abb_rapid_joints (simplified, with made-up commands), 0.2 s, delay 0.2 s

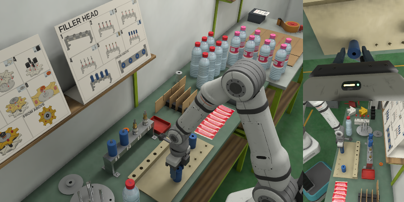R joints 53 21 134 0 26 -1, 279 -295 61, -1 1 -100, -80 -61 0, 53. Torso joints 523. Base. Camera 589 449 1084, -21 -75 -63, -96 27 -1
MoveAbsJ [53.5,20.7,134.0,-0.1,25.8,-0.6], v10, fine, tool0;
g_MoveTo 52.7;
Set_torso [522.6];
Set_base [0.0,0.0,0.0];

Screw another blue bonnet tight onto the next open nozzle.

MoveAbsJ [53.5,21.3,134.3,0.3,24.7,-1.0], v20, fine, tool0;
Set_base [0.1,0.0,0.0];
